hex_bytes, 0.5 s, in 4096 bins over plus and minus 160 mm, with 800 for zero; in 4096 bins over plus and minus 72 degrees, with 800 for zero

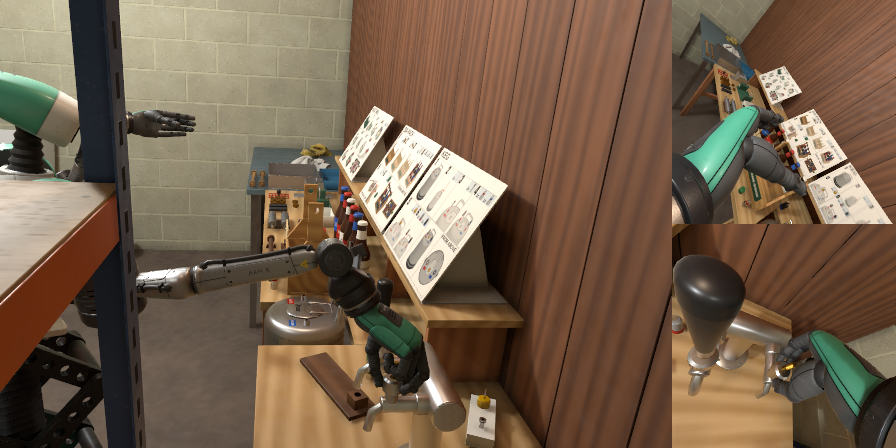R 117 481 706, -1 100 0, 97 1 -23, 23, tips 14 28 124, 24 66 125, 6 66 125, -10 40 63, -21 39 57. L -407 216 1482, 99 8 -8, -7 -2 -100, 96, tips 15 12 123, 21 -106 124, 4 -106 125, -13 -107 122, -28 -104 102. Base. Camera 1494, 2 31 95, 100 -6 0

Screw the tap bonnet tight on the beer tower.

80F80D7F47F0805E46E9E7FA7E98167FC80D7FD8008008008037FA7D57F78087D7800800800800800800000800800800800800800800800800800800800800800800800800800
